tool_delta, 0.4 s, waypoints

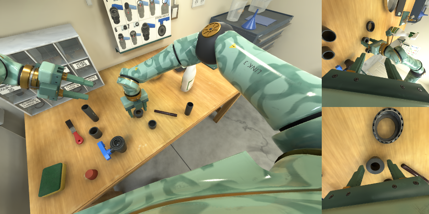R -115 501 330, 0 100 -1, 85 1 53, 66. L -267 310 295, 75 62 23, 58 -79 22, 56. Base. Head -17 54. Camera 532, 0 81 58, 100 0 0

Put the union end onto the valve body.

R500500502500500500500 L500500500501500500500 B500500500
